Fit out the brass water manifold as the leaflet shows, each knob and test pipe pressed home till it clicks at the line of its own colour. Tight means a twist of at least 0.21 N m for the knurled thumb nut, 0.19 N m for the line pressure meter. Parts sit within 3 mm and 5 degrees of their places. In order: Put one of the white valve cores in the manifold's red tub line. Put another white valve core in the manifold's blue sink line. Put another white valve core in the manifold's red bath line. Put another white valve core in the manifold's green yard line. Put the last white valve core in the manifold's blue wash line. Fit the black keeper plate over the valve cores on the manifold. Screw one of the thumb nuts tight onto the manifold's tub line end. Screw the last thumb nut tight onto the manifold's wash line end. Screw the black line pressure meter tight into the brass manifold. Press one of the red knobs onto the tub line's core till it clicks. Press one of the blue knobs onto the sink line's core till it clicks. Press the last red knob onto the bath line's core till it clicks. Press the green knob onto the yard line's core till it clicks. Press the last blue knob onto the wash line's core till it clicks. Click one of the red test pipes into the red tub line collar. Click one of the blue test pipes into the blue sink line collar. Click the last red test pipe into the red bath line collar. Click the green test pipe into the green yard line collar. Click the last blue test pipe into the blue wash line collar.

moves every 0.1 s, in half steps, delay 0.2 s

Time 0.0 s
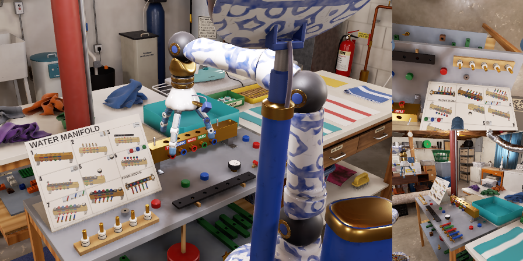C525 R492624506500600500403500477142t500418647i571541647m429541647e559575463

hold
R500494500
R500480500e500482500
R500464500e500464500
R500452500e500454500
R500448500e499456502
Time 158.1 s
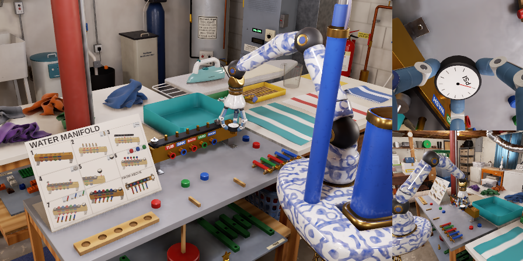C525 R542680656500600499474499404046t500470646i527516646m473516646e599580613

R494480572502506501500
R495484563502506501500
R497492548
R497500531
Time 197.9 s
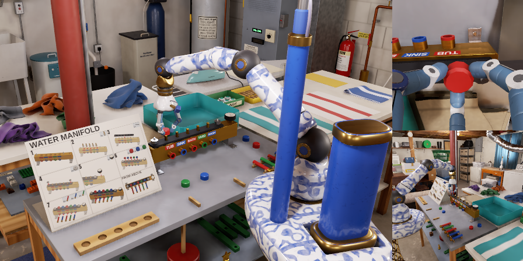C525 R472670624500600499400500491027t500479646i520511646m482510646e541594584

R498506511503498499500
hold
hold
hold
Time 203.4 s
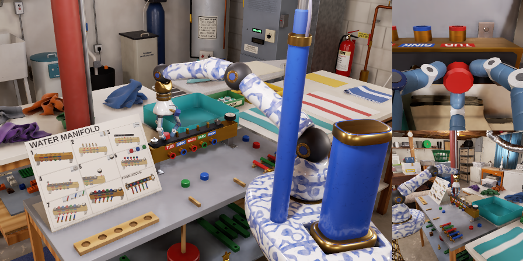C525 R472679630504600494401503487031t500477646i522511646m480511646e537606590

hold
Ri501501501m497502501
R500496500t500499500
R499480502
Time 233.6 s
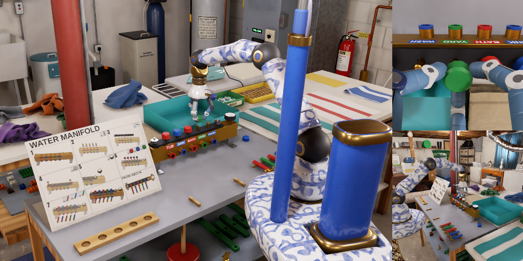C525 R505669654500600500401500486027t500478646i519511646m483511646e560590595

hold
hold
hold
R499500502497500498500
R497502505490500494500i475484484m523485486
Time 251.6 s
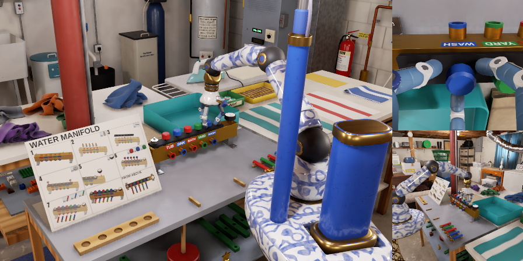C525 R516680664495600500401495487043t500471646i527516647m475514646e566594602

R505460496t500499500
R520452484500508500500
R540454471500518500500
R567468451499528497500
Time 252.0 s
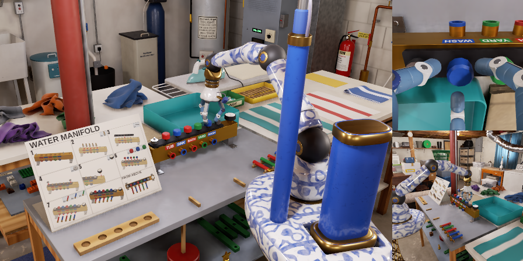C525 R517674663495600500401495488044t500470646i527515646m474515646e566592600

R588486433499538497500
R597506422499548497500
R603524421498556496500
R599548424495560497500
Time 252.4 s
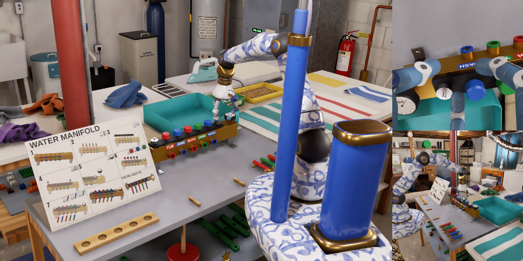C525 R532669652496600502401495511045t500470646i527515646m474515646e574579589

R592564431495560497500
R585572438498558496500
R577570443498552496500
R568560446497542498500
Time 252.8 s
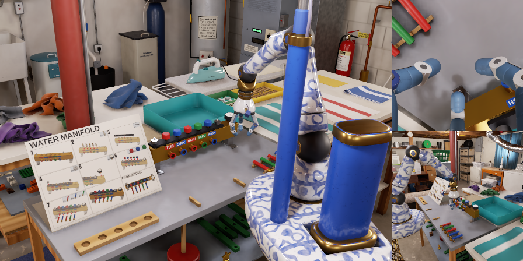C525 R550678638497600501412497547045t500470646i527515646m474515646e581570577

R562550452497534498500
R555540459498526499500
R546534465498520499500
R531530477498512499500
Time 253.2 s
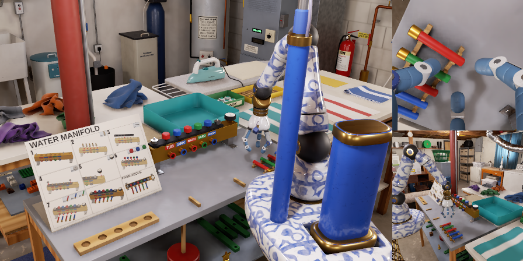C525 R565692627499600501431499573045t500470646i527515646m474515646e584569575

R518526488498506499500
R508514495
R504504498
hold
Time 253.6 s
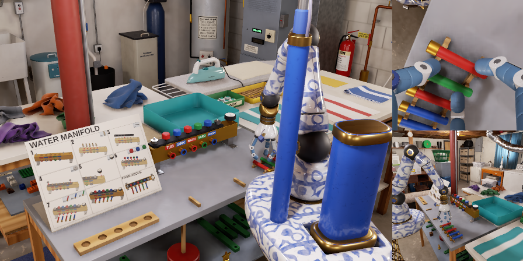C525 R572698622499600500439500579045t500470646i527515646m474515646e585569576

hold
Rt500485500i493496500m507496500
Rt500483501
Rt500483500
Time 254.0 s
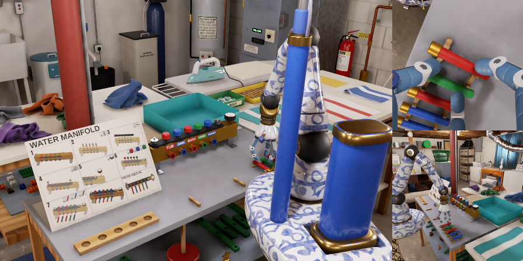C525 R572699622499600500439500579045t500470646i527515646m474515646e585570576

Rt500488500
hold
hold
hold
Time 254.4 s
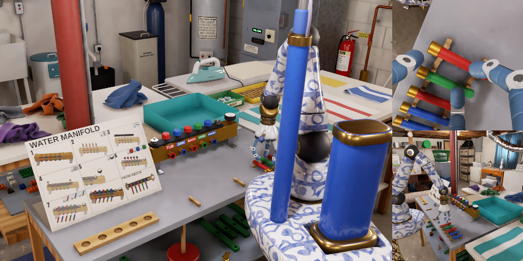C525 R572699622499600500439500579049t500448647i520511646m480511646e585570576

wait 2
R500514496
R502530494501502498500
R503538495
R502538497
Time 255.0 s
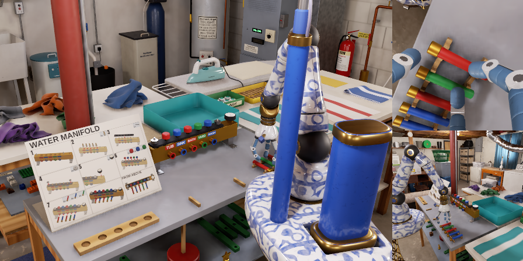C525 R572700621499600500439500579050t500446647i520511646m480511646e585570577

R501532498
R499524497
R498514499
hold
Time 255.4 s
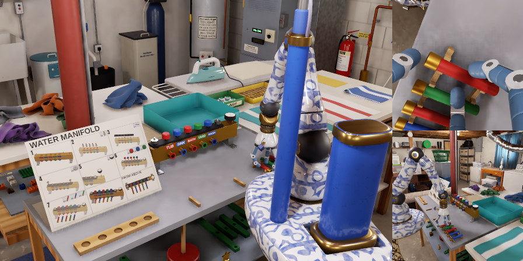C525 R572708621500600500440500580050t500446647i520511646m480511646e583573583

R502500501
hold
Ri491495500m509495500
Ri489494500m511493500
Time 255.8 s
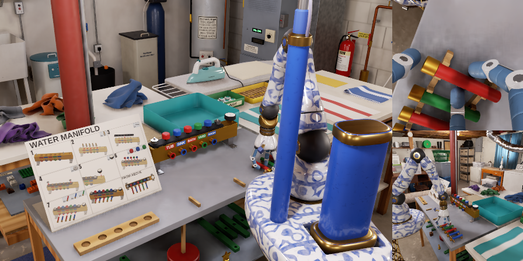C525 R572710620500600500440500580050t500446647i520511646m480511646e582574584

Ri488493499m512493499
Ri486492496m514492496
Ri484493494m517493493
Ri483495494
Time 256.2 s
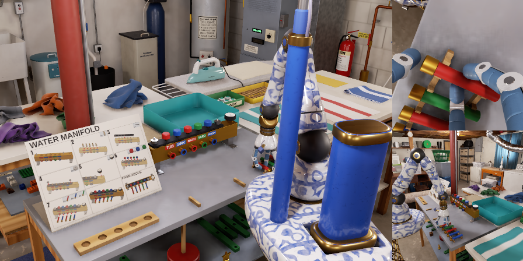C525 R572709621500600500440500580040t500446647i514507648m486506648e582574584

Ri483497494m516497494
hold
Rt500500499m516498493
hold
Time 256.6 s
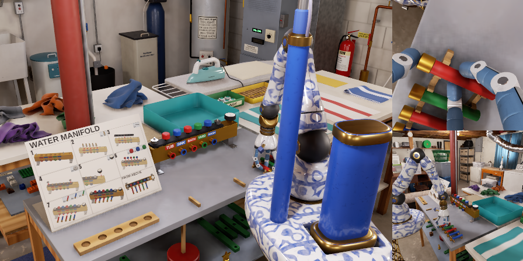C525 R572709621500600500440500580038t500446647i513503649m487503648e582574584

hold
R500484500
R494468498
R467468493
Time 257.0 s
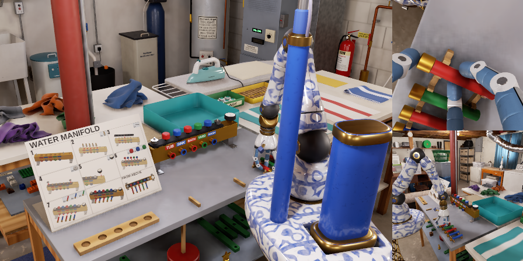C525 R572709621500600500440500580038t500445646i513503649m487503648e582574584

R435476487
R405480482
R388478478
R378480476
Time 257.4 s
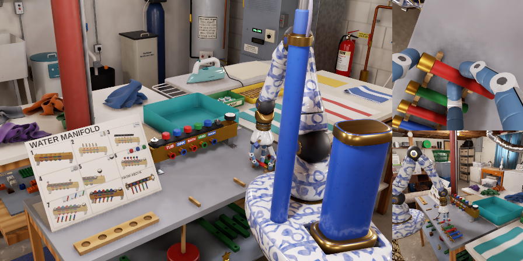C525 R566703619500600500440500580038t500445646i513503649m487503648e580571579

R370484476
R366490476
R367494474
R373494475
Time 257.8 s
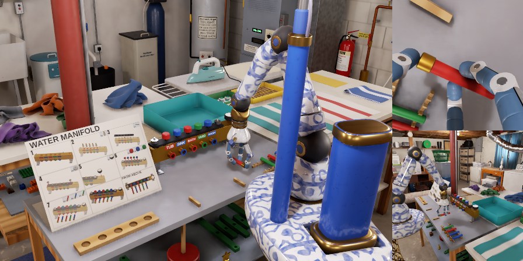C525 R540699614501600500440500580038t500445646i513503649m487503648e569572575

R381494478
R391496480501498503500
R404496483
R419494486
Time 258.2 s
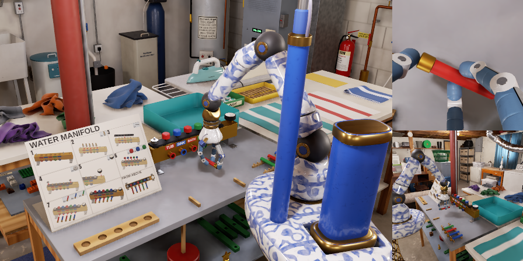C525 R513698609501600500440500580038t500445646i513503649m487503648e557577574

R434496488
R451500495
R466502502
R482502503
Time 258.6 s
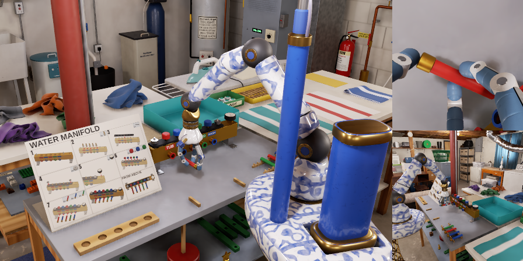C525 R495697606500600500439500579038t500445646i513503649m487503648e548582573

hold
hold
hold
R499500502
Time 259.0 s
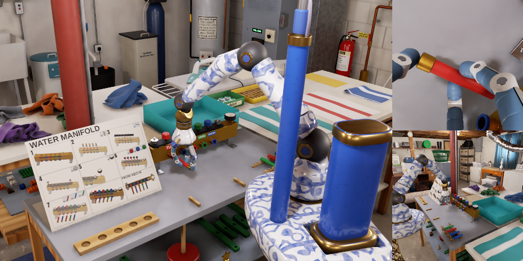C525 R490698606500600500439500579038t500445646i513503649m487503648e545584574

R497498505
R495498508
R495498508
R495498508
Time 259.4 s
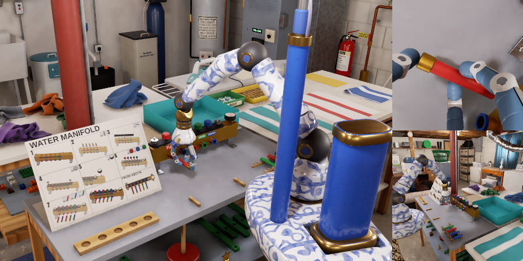C525 R490697607500600500439500579038t500445646i513503649m487503648e545584574

R494498510
R492498509
R492500509
R492500509
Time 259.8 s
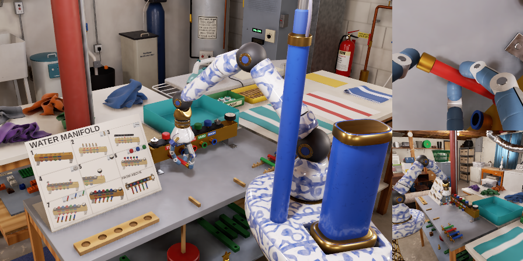C525 R488697609500600500439500579038t500445646i513503649m487503648e544585575

R494500510
R495500508
R494498510
R492498509
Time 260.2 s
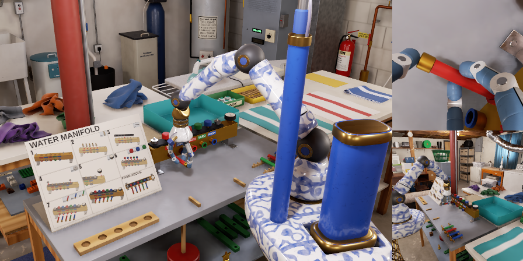C525 R487697611500600500439500579038t500445646i513503649m487503648e543587576

R494500510
R494500510
R494500510
R493500507
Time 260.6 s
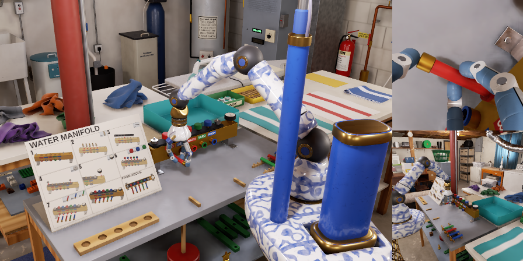C525 R485697613500600500439500579038t500445646i514503649m487503648e543588577

R492500509
R494500510
R492500512500500500500
R490498515t500503501
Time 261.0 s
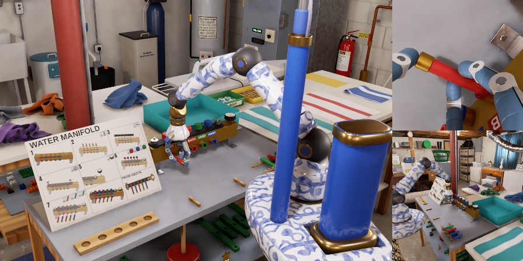C525 R484697614500600500439500579039t500444646i513501649m487501648e542589578

R489498517t500507502i483502494m516502494
R488498518t500511502m516504494
R487498520t500516502i483505495
R500500500500500500500t500521500i483503494m516503494
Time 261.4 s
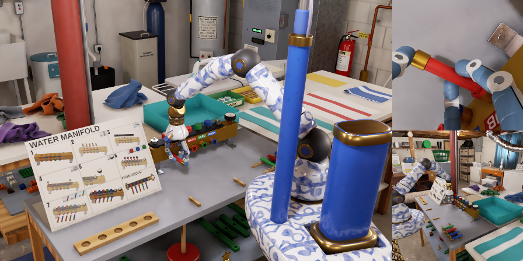C525 R483697615501600499439501579041t500441647i513498648m487498647e541591579

R502500501502500501500t500526498
hold
hold
hold
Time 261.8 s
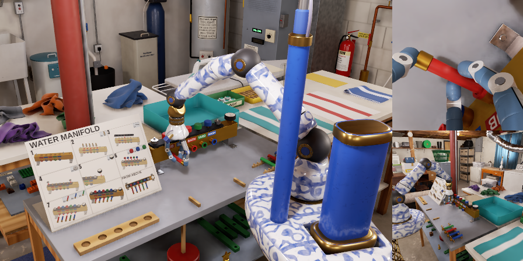C525 R484697615501600499439502579038t500445648i513501649m487502648e541591579

hold
R505500496503500502500
R513500487
R512500489
hold
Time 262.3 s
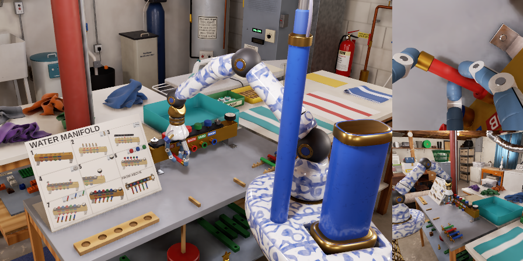C525 R484697614501600499439501579038t500446648i513502649m487502648e541590578

R504502498
hold
Rt500489499i503502500m496502500
Rt500480498i507504500m493504500
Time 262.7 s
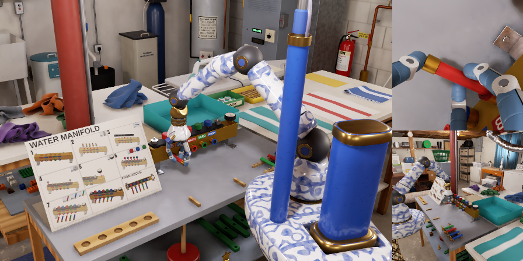C525 R485697613500600501439499579036t500453647i513509651m487509649e542588577

Rt500473496i510505500m491505500
Rt500492500i509505501m494503501
Rt500507501i502501499m499500499
Rt500514502i497498497m501498498
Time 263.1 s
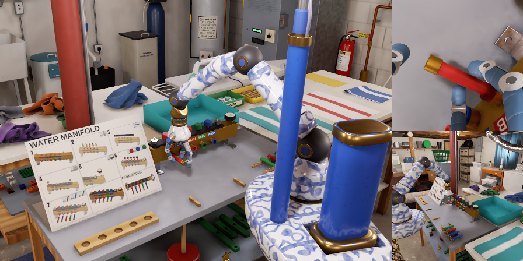C525 R485697613500600501439500579057t500435646i519512651m482512649e542588577

hold
Rt500505500i498499497
hold
Rm499500499
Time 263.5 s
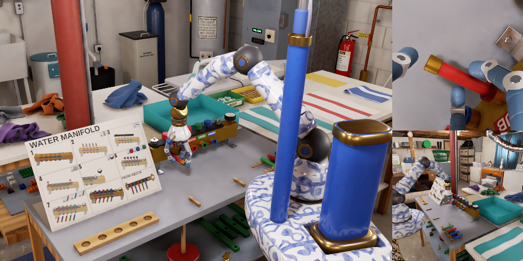C525 R485697613500600500439500579051t500444647i519512648m481511647e542588577

Ri501500500
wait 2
R504482498
R509466497
R531462501
R556468510
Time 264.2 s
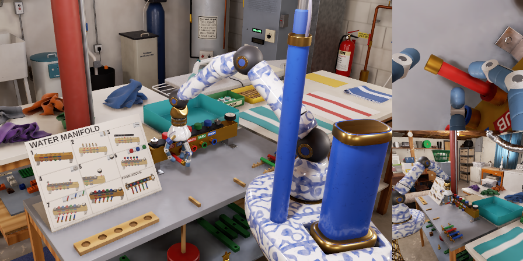C525 R486697612500600500439500579051t500445647i520511647m480511646e543587577

R584476521
R601480527
R615484531
R624486532498500499500
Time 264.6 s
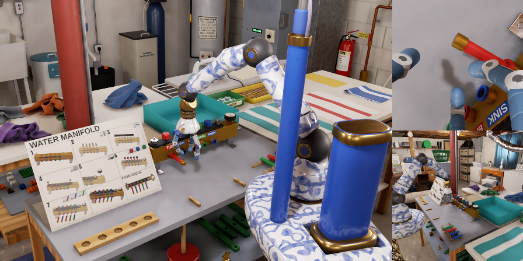C525 R494690613500600501439499579051t500445647i520511647m480511646e551580575

R627490532
R628492535
R628496535
R626500533
